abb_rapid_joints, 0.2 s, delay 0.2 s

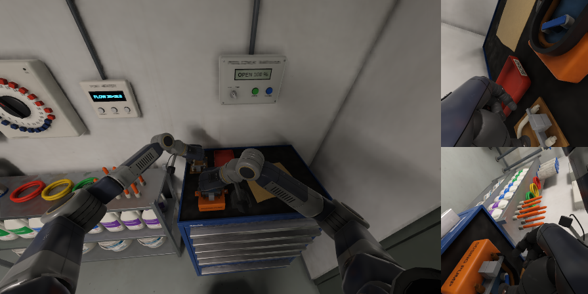R joints 31 58 -70 105 62 -72 -36, 469 5 118, 40 0 -92, 0 100 0, 28, tips 15 17 124, 15 76 126, 6 43 74, -10 40 66, -21 39 60. L joints 23 71 -72 55 90 -55 -78, 673 67 73, 46 0 -89, 0 100 0, 28, tips 15 -17 124, 15 -76 125, 6 -44 74, -10 -40 67, -21 -39 60. Torso joints 684. Base. Camera 121 -6 598, 78 -6 -62, -8 -100 0
T_ROB_R: MoveAbsJ [30.8,58.5,-70.0,105.0,61.6,-71.5,-35.7], vmax, fine, tool0;
T_ROB_R: g_MoveTo 27.9;
T_ROB_R: Set_thumb [14.9,16.9,124.4];
T_ROB_R: Set_index [15.2,76.1,125.8];
T_ROB_R: Set_middle [6.3,43.5,74.1];
T_ROB_R: Set_ring [-10.0,40.3,65.9];
T_ROB_R: Set_little [-21.5,39.2,59.8];
T_ROB_L: MoveAbsJ [22.8,71.1,-71.8,54.9,89.6,-55.3,-78.3], vmax, fine, tool0;
T_ROB_L: g_MoveTo 27.5;
T_ROB_L: Set_thumb [15.4,-17.4,124.1];
T_ROB_L: Set_index [14.9,-75.8,125.1];
T_ROB_L: Set_middle [6.0,-44.0,74.3];
T_ROB_L: Set_ring [-9.9,-40.3,66.5];
T_ROB_L: Set_little [-21.2,-39.0,59.8];
Set_torso [683.6];
Set_base [0.0,0.0,0.0];

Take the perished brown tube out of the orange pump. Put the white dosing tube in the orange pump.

T_ROB_R: MoveAbsJ [31.5,57.9,-71.6,104.9,61.1,-70.2,-36.1], vmax, fine, tool0;
T_ROB_R: g_MoveTo 23.2;
T_ROB_R: Set_thumb [14.9,21.9,124.4];
T_ROB_R: Set_index [15.2,70.1,125.8];
T_ROB_R: Set_middle [6.3,44.0,74.0];
T_ROB_R: Set_little [-21.0,39.3,59.2];
T_ROB_L: MoveAbsJ [22.8,70.3,-71.9,54.4,89.6,-54.8,-79.2], vmax, fine, tool0;
T_ROB_L: g_MoveTo 23.5;
T_ROB_L: Set_thumb [15.4,-22.4,124.0];
T_ROB_L: Set_index [14.9,-71.8,125.0];
T_ROB_L: Set_middle [6.0,-44.0,74.4];
T_ROB_L: Set_ring [-10.0,-39.6,66.0];
T_ROB_L: Set_little [-20.9,-39.0,59.9];
Set_base [-0.1,0.1,0.0];
